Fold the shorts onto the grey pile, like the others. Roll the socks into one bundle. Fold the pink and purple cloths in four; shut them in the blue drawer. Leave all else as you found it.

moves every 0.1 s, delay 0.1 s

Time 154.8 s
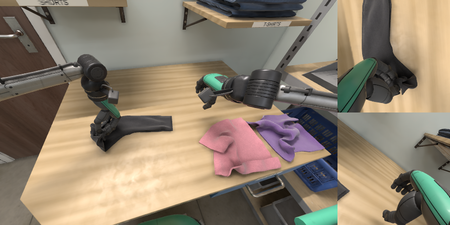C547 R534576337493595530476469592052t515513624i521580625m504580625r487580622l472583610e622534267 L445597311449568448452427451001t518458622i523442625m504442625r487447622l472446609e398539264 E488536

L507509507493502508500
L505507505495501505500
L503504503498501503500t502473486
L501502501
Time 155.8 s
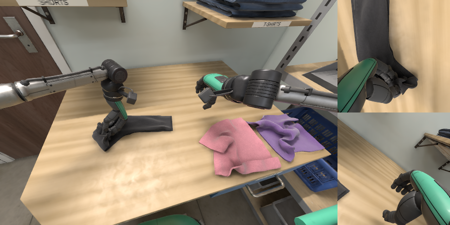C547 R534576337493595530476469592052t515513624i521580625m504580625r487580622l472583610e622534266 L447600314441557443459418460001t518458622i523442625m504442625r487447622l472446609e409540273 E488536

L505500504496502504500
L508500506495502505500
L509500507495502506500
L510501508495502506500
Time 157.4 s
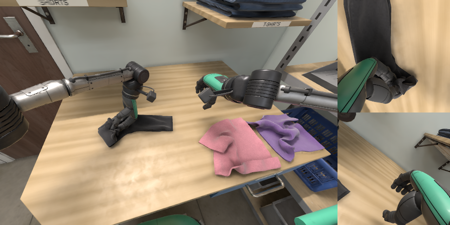C547 R534576337493595530476469592052t515513624i521580625m504580625r487580622l472583610e622534267 L453601319432541440469409473000t517458623i520442626m503444625r487448622l472446609e427542281 E488536

Lm501509496r500501500
Lt501477489i499517493m501507497r500499500l500499500
L500500500t499490496i498510496m501503498r500497500l500497500
L499499500t497508501i498498499m500495500r501493499l500490500
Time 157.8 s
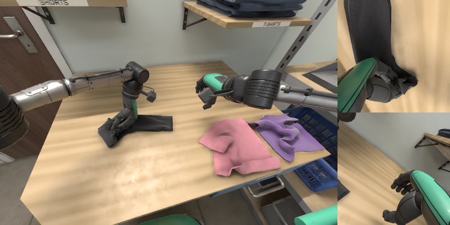C547 R534576337493595530476469592052t515513624i521580625m504580625r487580622l472583610e622534267 L453601319432541440469409473000t518458623i523442626m504444626r487449622l472447609e427542281 E488536

L500498500t497506501i499499500m500498500r500494500l500495500
L502498501t497510501i499496500m500494500r500491500l500493500
L504498503t498514500i500491500m500487500r500491500l500492500
L507499506t499510500m500486500r500491500l500492500
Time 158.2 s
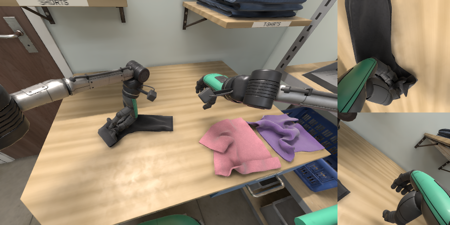C547 R534576337493595530476469592052t515513624i521580625m504580625r487580622l472583610e622534267 L454600320432541439470409473017t515470624i521437626m504439625r487438621l472436609e428542281 E488536

L510499508t500505500m500487500r500494500l500493500
L512500510t501500500m500489500
L513499511m500490501
L512496511t501500500i500499500m500490501r500498500l500499500
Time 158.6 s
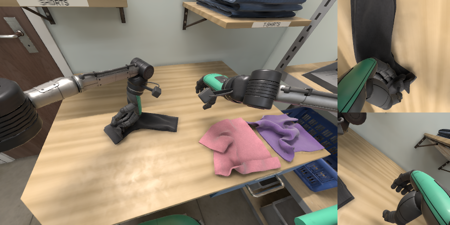C547 R534576338493595530476469592052t515513624i521580625m504580625r487580622l472583610e622534267 L457599323432541439469409473028t515475624i521432625m504432624r487432621l472430609e433542282 E488536

L511491510t500502500i500498500m500490501r500498500l500498500
L509484507t500504500i500496500m500490501r500495500l500496500
L507479505t500504500l500496500e509487501
L503483503m500502500
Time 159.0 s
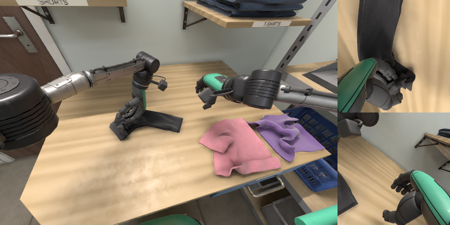C547 R534576337493595530476469592052t515513624i521580625m504580625r487580622l472583610e622534266 L462594327432541439469409473037t515477624i521429625m504421625r487428621l472427609e440540283 E488536

L501492501m500507500
Lm500507500
hold
hold
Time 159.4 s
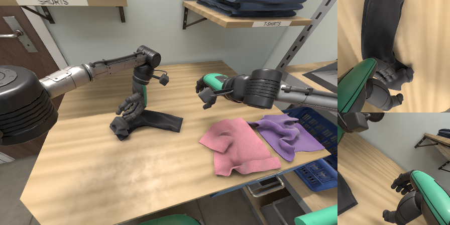C547 R534576337493595530476469592052t515513624i521580625m504580625r487580622l472583610e622534266 L462591327432541439470409473036t515479624i521428625m504427625r487427621l472425609e441537284 E488536

hold
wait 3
L499498499502500498500i500499500
L498495499504500495500t500501500i500498500m500499500r500499500l500499500
L496491497508500491500
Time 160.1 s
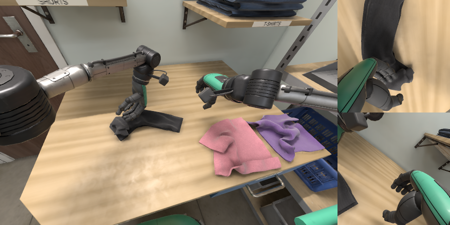C548 R534576337492595530476469592052t515513624i521580625m504580625r487580622l472583610e622534266 L462591327432543440468410472037t515479624i521427625m504427625r487427621l472425609e440537284 E488536

L495488496510500488500t500502500i500498500m500498500r500498500l500498500
L493486494512500486500t500502500
L493488494513500485500t500502500m500498500l500498500
L494492494513499484500i500499500r500499500
